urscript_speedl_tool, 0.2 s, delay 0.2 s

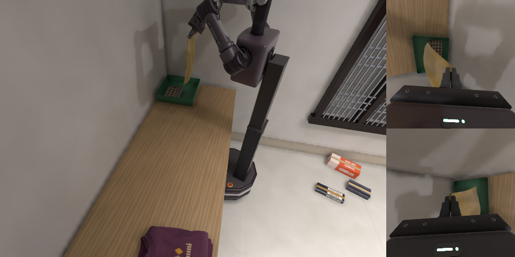R 30 538 1709, -43 81 40, 83 53 -17, 3. L -12 537 1480, -51 84 17, -83 -53 17, 3. Base. Camera 1145, 2 70 71, 100 -2 0

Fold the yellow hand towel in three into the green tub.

speedl(in_tool([0.000, 0.000, 0.000, 0.00, 0.00, 0.00]), a=5) # right
rq_move(255) # right
speedl(in_tool([0.000, 0.000, 0.000, 0.00, 0.00, 0.00]), a=5) # left
rq_move(254) # left
set_base([0.000, 0.000, 0.00])
